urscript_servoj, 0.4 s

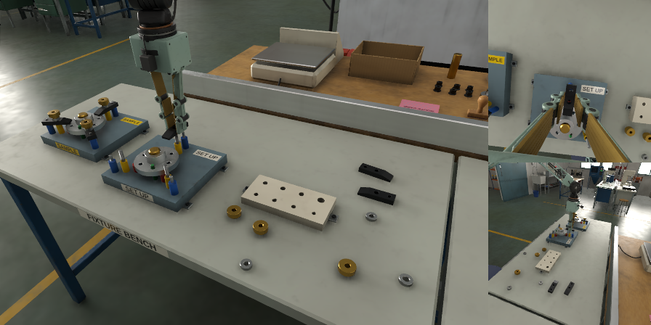R joints -25 53 71 0 56 25, 903 401 128, 0 0 -100, 1 -100 0, 25. Torso joints 159. Base. Camera 287 -204 579, 69 43 -58, 50 -86 -5
servoj([-0.4318, 0.9248, 1.2401, -0.0044, 0.9784, 0.4288])
rq_move(218)
set_torso([0.159])
set_base([0.000, 0.000, 0.0000])

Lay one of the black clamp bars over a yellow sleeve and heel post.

servoj([-0.4321, 0.9412, 1.2484, -0.0045, 0.9538, 0.4292])
rq_move(234)
set_base([0.000, 0.000, -0.0001])
